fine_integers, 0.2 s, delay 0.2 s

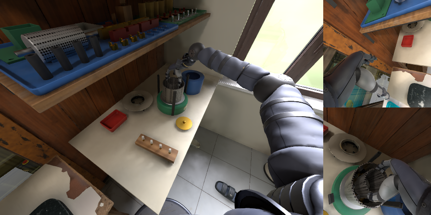R 701 -230 197, 0 0 -100, 86 51 0, 68, tips 15 5 124, 24 89 125, 6 88 125, -10 40 60, -21 40 54. L 300 399 431, 0 0 -100, -100 0 0, 96, tips 15 12 123, 21 -106 124, 4 -106 125, -13 -107 122, -28 -104 102. Base. Head -13 46. Camera 130 -19 592, 68 -16 -72, -23 -97 0
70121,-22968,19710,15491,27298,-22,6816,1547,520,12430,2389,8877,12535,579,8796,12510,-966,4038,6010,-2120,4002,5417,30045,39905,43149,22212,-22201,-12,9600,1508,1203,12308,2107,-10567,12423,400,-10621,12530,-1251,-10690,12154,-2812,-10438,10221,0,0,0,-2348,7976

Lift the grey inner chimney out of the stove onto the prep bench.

70149,-22881,25931,15490,27289,-3,5332,1662,2442,12307,2357,7991,12538,583,7814,12414,-966,4138,5710,-2120,4102,5217,29970,39929,43170,22215,-22206,-1,9600,1508,1202,12308,2107,-10567,12423,400,-10620,12530,-1252,-10690,12154,-2812,-10438,10222,-1,0,0,-2328,7976
